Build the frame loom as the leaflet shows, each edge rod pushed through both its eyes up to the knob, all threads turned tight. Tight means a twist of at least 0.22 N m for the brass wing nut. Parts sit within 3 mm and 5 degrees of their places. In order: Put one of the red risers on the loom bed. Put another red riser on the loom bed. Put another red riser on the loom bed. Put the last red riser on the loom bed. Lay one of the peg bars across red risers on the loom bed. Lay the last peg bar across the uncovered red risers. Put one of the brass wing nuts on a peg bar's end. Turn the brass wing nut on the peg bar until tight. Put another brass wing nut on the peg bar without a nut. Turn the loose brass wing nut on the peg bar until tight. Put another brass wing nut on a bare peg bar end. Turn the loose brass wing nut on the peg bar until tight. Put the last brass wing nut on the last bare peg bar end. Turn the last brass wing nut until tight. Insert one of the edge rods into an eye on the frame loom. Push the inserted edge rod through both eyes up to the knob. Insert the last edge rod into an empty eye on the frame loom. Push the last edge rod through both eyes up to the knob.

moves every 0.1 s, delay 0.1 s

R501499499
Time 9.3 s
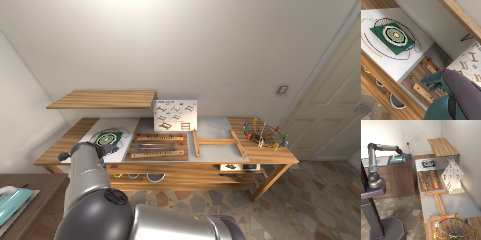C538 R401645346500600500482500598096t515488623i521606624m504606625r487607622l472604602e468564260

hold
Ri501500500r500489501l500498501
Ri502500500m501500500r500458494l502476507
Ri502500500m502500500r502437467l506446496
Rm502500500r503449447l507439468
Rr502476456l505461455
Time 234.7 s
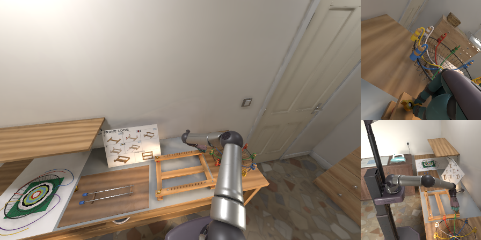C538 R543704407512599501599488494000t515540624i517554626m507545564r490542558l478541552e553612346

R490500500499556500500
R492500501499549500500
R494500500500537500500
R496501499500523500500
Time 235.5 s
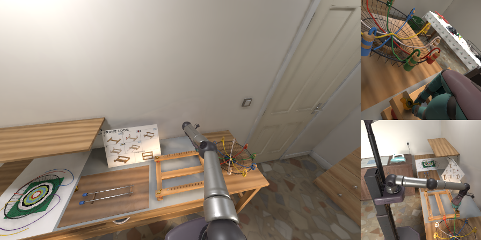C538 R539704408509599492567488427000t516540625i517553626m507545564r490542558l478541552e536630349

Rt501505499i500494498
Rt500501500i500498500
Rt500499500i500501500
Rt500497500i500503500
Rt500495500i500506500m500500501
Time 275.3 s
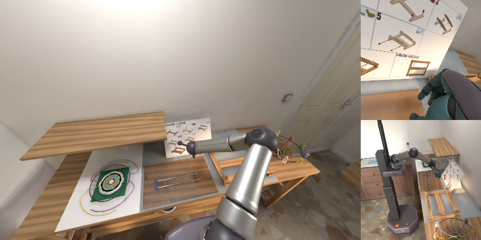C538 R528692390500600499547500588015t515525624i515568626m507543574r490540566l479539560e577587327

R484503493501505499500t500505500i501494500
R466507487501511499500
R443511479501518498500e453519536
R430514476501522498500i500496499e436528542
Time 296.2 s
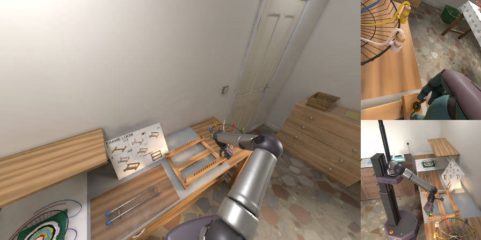C538 R585703394484598507592518464014t514526625i515567626m507544574r490541566l478539559e583597327

R498500497500574500500
R497500497500573500500t502502499
R497499498500573501500
R497499498500574501500t503502499e504533505
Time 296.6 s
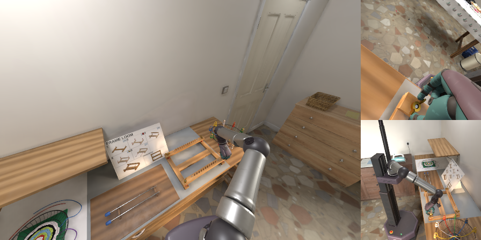C538 R584703394494598517536518408014t514527624i515567626m507544574r490541566l478539559e580607332

R497499499500574501500
R498500499500574501500
R498500499500563501500t502501500i500499499
R499499499500542501500
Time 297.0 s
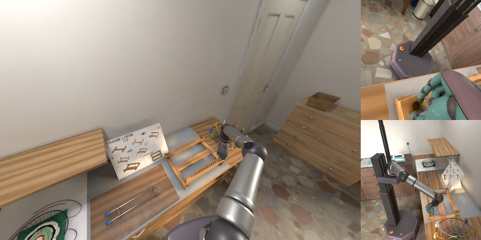C538 R584704394508598516458518411013t515527624i515567625m507544574r490541566l478539559e583615331

Ri500499500
Rt500503500i500498500
Rt501509498i501492498m500500498r500500498l501500498
Rt501515496i502486496m500500497r500500497
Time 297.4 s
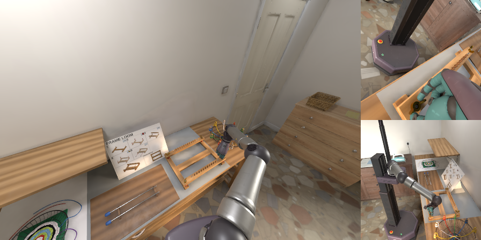C538 R584704394510599514443517420011t514528624i516564625m507544573r490541566l479539559e585615330

R500499499500497500500t501509498i501492498m500500497l501501497
R500498498501478500500t501500501i500501501m500500497r500500497
R502496498501454500500t502497501m500500497r500500497l500500498
R503492498501434500500t502499501i500500501m500500497r500500497l500500498
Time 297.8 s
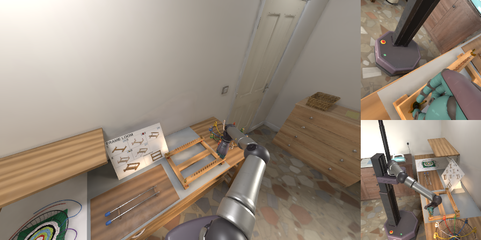C538 R584703394507598516459518410005t514532623i516562625m507544569r490541562l479540556e584614331

R503488499500425500500t501500500r500501498
R502485500500422499500t500495501i499505501m499500503r500500502l500500502
R501485500499421499500
R501487500500421499500i499505500m500500503
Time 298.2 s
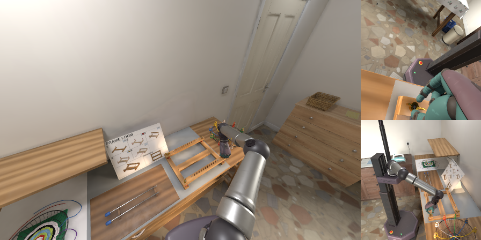C538 R585699394492598517541518411011t515529624i515565626m506544570r490540563l479540556e582605330

R501490501499421499500m500500502r500500502l500500502
R501493501500421500500m500500502r500500502
R500496501500421500500m500500502r500500502l500500502
R499498501500421500500m500500502r500500502
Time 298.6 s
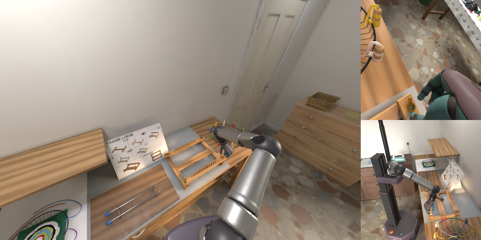C538 R585697395483598504595518476013t515527625i515567625m506544573r490540565l478539559e586594324

R498499501500421500500
R498500501500421500500
R498501501501422500500
R498505500501428500500e531510467
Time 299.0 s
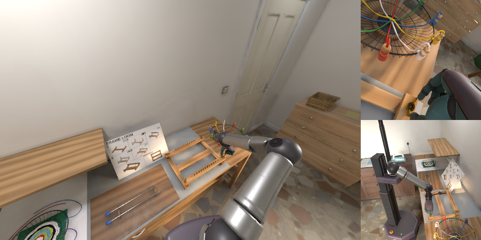C538 R585697395486598489579518559013t515527625i515567625m506544574r490540566l478539559e593589313

R498509500501435500500e531520471
R498511500501449500500
R500512501501481500500
R501511500501515500500
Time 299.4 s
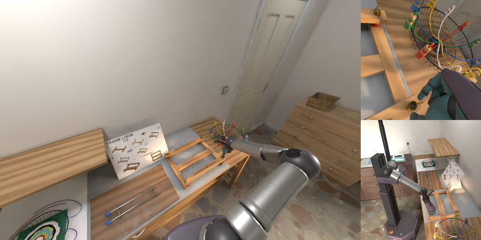C538 R584701395495598483531518593013t515527625i515567625m506544574r490540566l478539559e601596306

R501510500501543500500
R501507498501561500500e476495529
R501503497501571500500
R501500496500577499500
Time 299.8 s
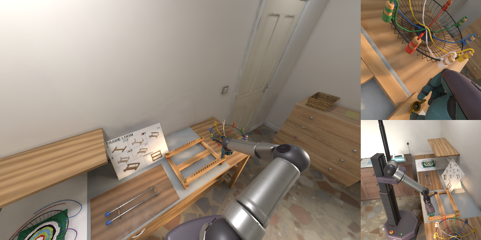C538 R585704395486598489576518563014t514526625i515567625m506544574r490540566l478539559e595594314

R500499495500579499500
R499499495499579499500t501501500
R499500495499579500500
R498499495499580500500
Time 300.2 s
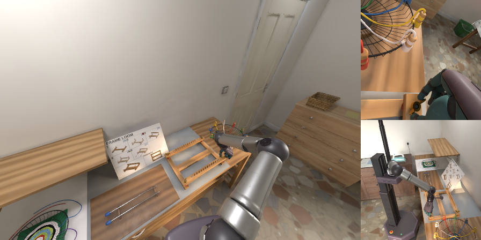C538 R585704395483598504597518482014t514526625i515567625m506544574r490540566l478539559e586598325

R498500496499580500500t502502499
R497499497499580500500
R497499497499579501500
R497499497500579501500t503502500
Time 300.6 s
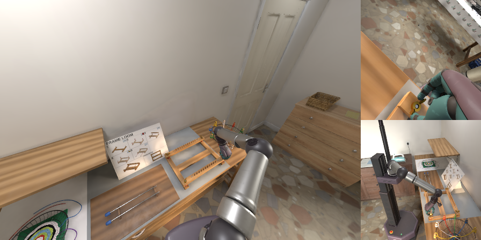C538 R585704394492598516546518413014t514527624i515567625m506544574r490540566l478539559e582607331

R497499498500579501500
R497499499500580501500i500499500
R497499499499573501500
R498499499499551501500
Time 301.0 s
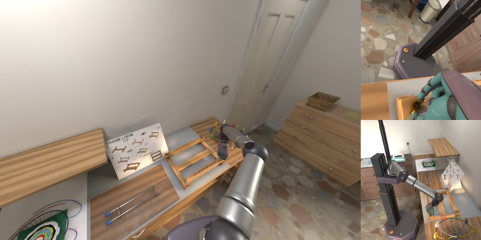C538 R584704394507598517463518409013t515527624i515567625m506544574r490540566l478539559e584615331

R499499499
hold
hold
hold
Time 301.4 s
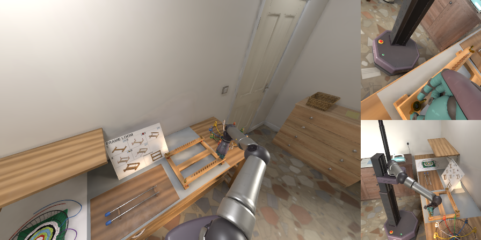C538 R584704394511599514443517419013t515527624i515566625m506544574r490540566l478539559e585616330

R501497498501475501500
R501495498501451500500
R501491498500430500500
R501487499500423500500t501500500
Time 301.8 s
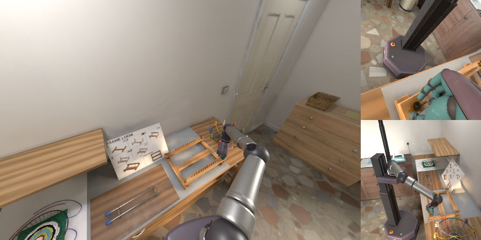C538 R584703394504598518480518404012t517528624i515566625m506544574r490540566l478539559e583614331

R502485499500421500500t499499500
R502485500500421500500
R502487500500421499500
R501490501500421499500
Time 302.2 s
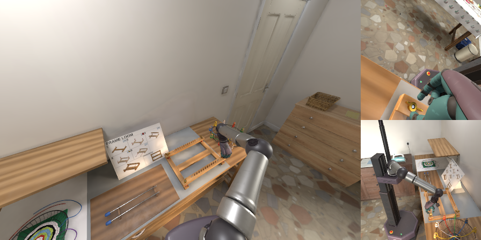C538 R585698394489598514562518424013t516527624i515566625m506544574r490540566l478539559e583602329

R501494501500421499500t499500500
R500497501499421499500
R499498501500421499500
R498499501500421500500e526486466
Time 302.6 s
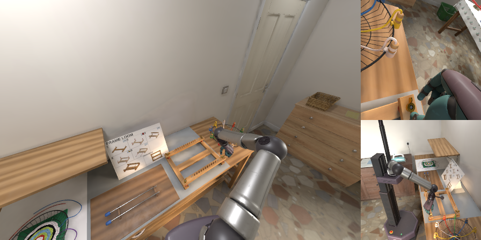C538 R585697395483598500598517501013t515527624i515566625m506544574r490540566l478539559e588593321

R498500501500421500500
R497502501500422500500
R498505501501428500500
R498508501501435500500e529520471
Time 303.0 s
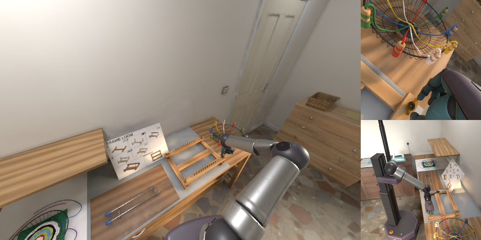C538 R584698395489598485562518576013t515527624i515566625m506544574r490540566l478539559e597591310

R499511500501451500500
R500512500501485500500
R501511500501519501500
R501509499501545501500
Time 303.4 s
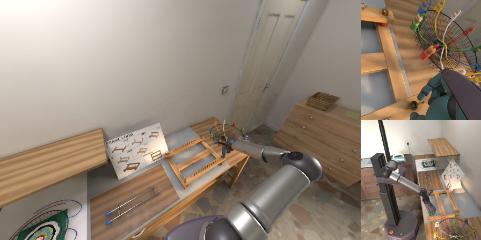C538 R584702395494598483536518592013t515527624i515566625m506544574r490540566l478539559e601596307

R501506498501562500500e477495529
R501503497500572499500
R501501496500578499500
R500500495500579499500
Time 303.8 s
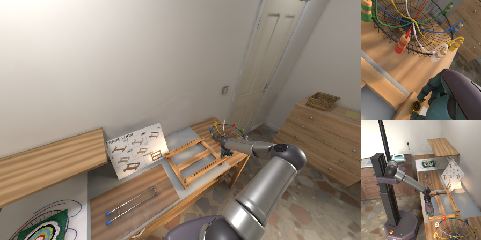C538 R584704395484598492588518544013t514527624i515566625m506544574r490540566l478539559e593595317

R499500495500580499500i499500500
R498499495499580500500t502500500
R498499495499580500500
R497499496499580500500t502501500i500501500
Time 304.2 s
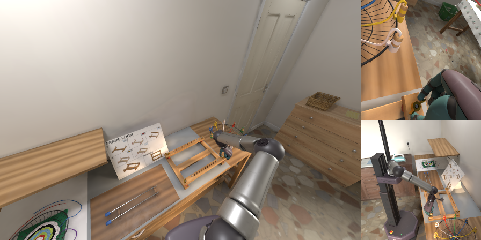C538 R585704394484598508589518459014t514526624i515566625m506544574r490540566l478539559e586601326

R497500496499579500500
R497500497499579500500
R497499498500579501500t502501500
R497499498500579501500
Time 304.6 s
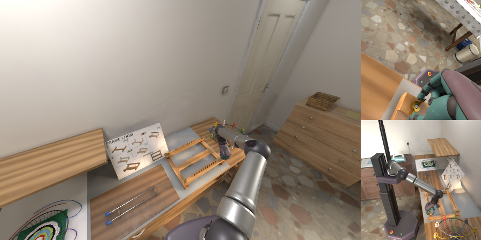C538 R584704394496598517524518405014t515527624i515567625m506544574r490540566l478539559e582611332

R497499499500579501500
R498500499499570500500
R498500499499547500500i500499500
R499499499500524500500
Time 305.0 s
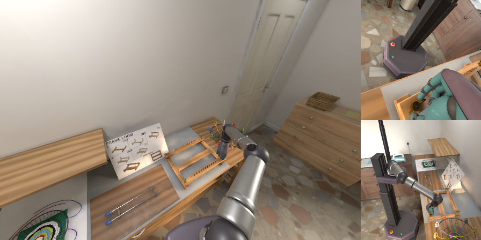C538 R584704394509599514449517416014t515527624i515567625m506544574r490540566l478539559e585617330

hold
hold
Rt502502500
hold
hold
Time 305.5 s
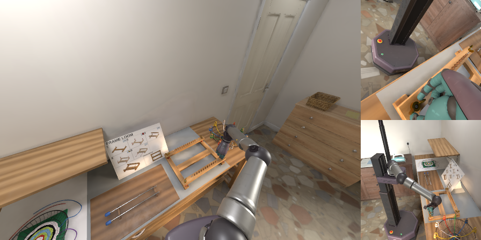C538 R584704394510598514443517420013t515527624i515567625m506544574r490540566l478539559e586617330

hold
R500500498i499500500
hold
hold
R501498498500475500500
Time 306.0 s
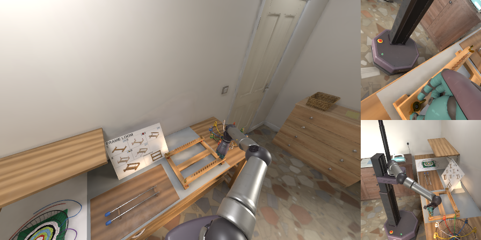C538 R584704394510598514443517420013t515527625i515567626m506544574r490540566l478539559e586617329

R502496498500451500500
R502491498500430500500
R502487499500423500500
R502484499500421499500t499499500
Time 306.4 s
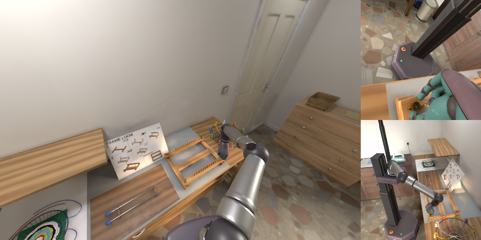C538 R585702394499598518501518402012t517528624i515567626m506544574r490540566l478539559e583612331

R502485500500421499500
R501487500500421499500
R501490500499421500500
R500494501499421500500t499500500
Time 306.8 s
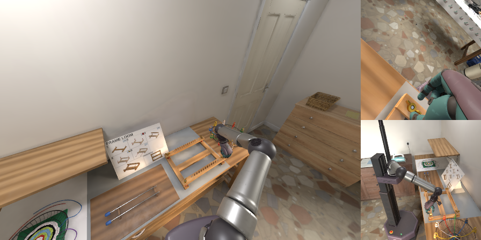C538 R585698394486598511578518440013t516527624i515567626m506544574r490540566l478539559e585600327

R500497501499421500500e520477472
R499498502500421500500
R499499501501421500500
R498500501501421500500
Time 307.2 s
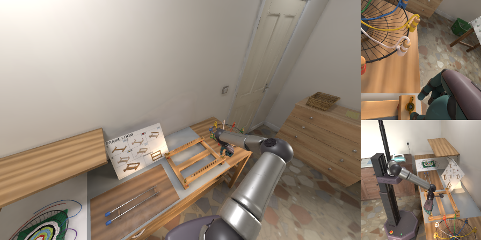C538 R585697395483598495596518522013t515527624i515567626m506544574r490540566l478539559e592593317

R497501501501422500500
R497505501501428500500e529510467
R498509500501435500500e528520471
R499512500501451500500
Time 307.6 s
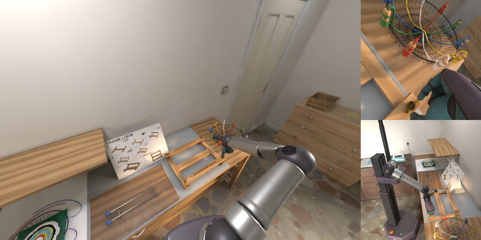C538 R584699395492598484548518586013t515527624i515567626m506544574r490540566l478539559e600595307

R500512500501484500500
R501511500501518500500e496506510
R501509499501545500500e488502520
R501506498501562500500
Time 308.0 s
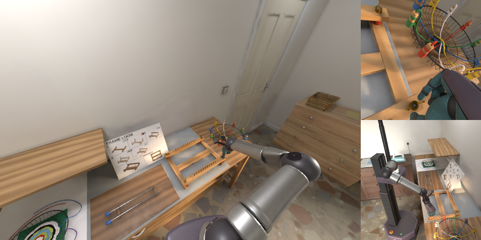C538 R584703395491598484548518586013t515527624i515567626m506544574r490540566l478539559e601598307

R501503496501572500500
R501501495500577499500i500499500
R500500495500579499500
R499500495499580499500e475519534
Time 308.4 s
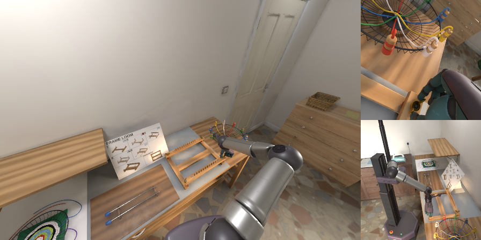C538 R585704394483598496596518524013t515527624i515566626m506544574r490540566l478539559e594599318

R499499495500580500500
R498499495500580500500
R498499496500579500500
R498499497499558500500i500501500
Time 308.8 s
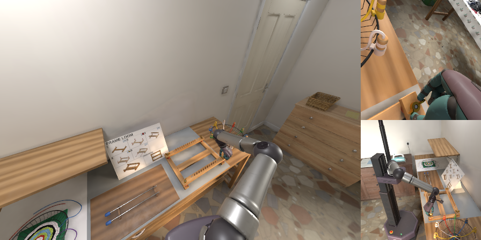C538 R585704394486598512578518440013t514527625i515566626m506544574r490540566l478539559e587607327

R498499498499534500500
Rt501500500
hold
Rt502501500
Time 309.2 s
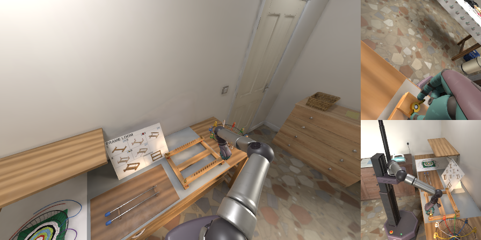C538 R584704394490598514557517419014t514526625i515566625m506544574r490540566l478539559e585610329

hold
R499499499500514500500
R498499499500535500500
R497499499500555500500
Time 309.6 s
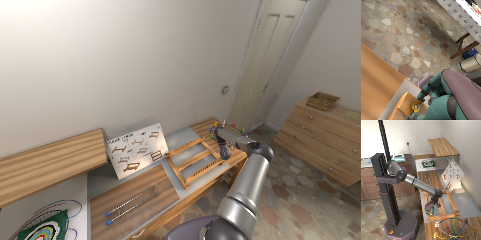C538 R584704394492598515546517413014t515527625i515567626m506544574r490540566l478539559e585611330

R497499499500565500500
R497499500500570500500i499500499
R497499500500574500500t502501499
R498500500500562500500
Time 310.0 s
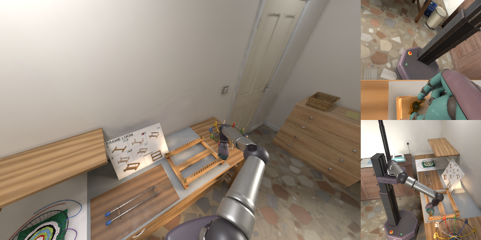C538 R584704394505598517473518405013t515527624i515567625m506544574r490540566l478539559e585618330

R499499499500540500500
Rt502500500i500499500
hold
Ri500500501
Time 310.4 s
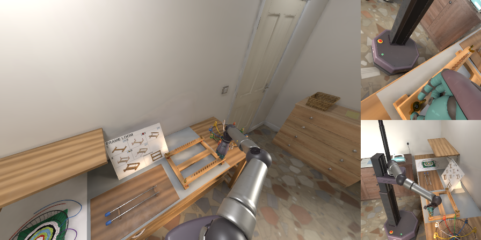C538 R584704394510599514442517420013t515527624i515567625m506544574r490540566l478539559e587620329

hold
R500498499500494500500
R501497498500473500500t502500501
R501495498500449500500
R501491498500431500500
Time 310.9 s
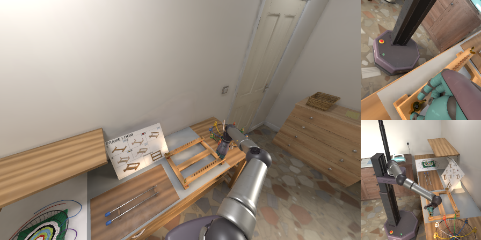C538 R584704394508598515454517413014t516527624i515567626m506544574r490540566l478539559e586619330

R502487499500424500500t499500500
R502484500500422500500
R502485500500421500500
R502488500500421499500
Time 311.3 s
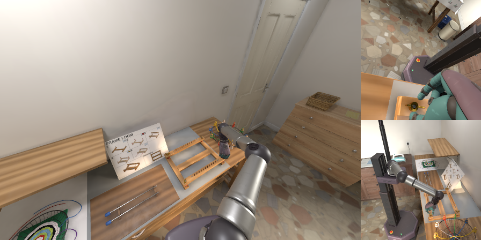C538 R585700394494598517535518408014t516527625i515567626m506544574r490540566l478539559e585609329

R501491500500421499500
R501494501500422499500
R500496501499422500500
R499498501500422500500
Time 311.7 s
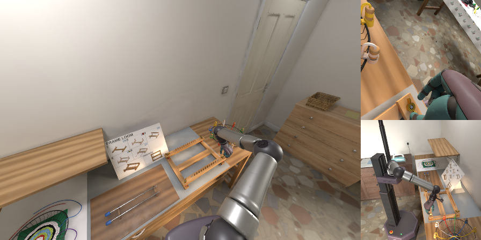C538 R585698395483598506593518469014t515527625i515567626m506544574r490540566l478539559e590599322

R498499501500421500500e526487465
R497500501500421500500
R497502501501423500500
R497506501501429500500
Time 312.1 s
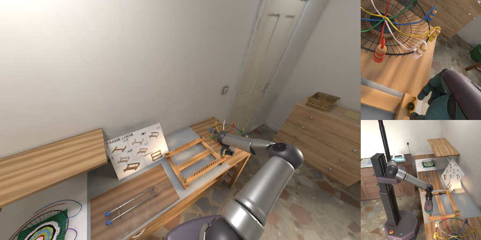C538 R584698395485598490583518553014t515527625i515567626m506544574r490540566l478539559e598595311

R498510500501435500500e525518472
R499512500501455500500e518519482
R501512500501491500500e508516496
R502511500501525500500e497510510
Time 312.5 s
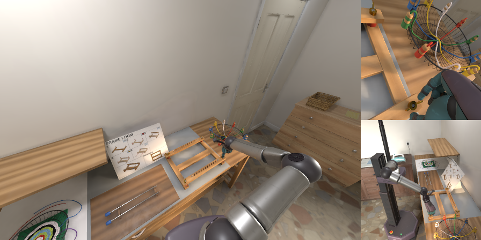C538 R584701395495598483532518593014t515527625i515567626m506544574r490540566l478539559e604600304

R501509499501551500500e487503522
R501506497501566500500e481502529
R500502497501574500500e476503535
R500500496500578499500
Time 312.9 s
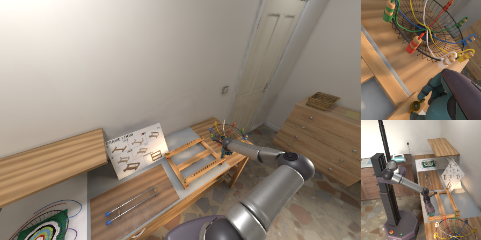C538 R584704395486598489575518564014t515526625i515567626m506544574r490540566l478539559e599601312

R499500495500579499500
R499499495499579499500i500499500
R498499495499579500500i500499499e477524530
R498499496499580500500t501501499e480529525
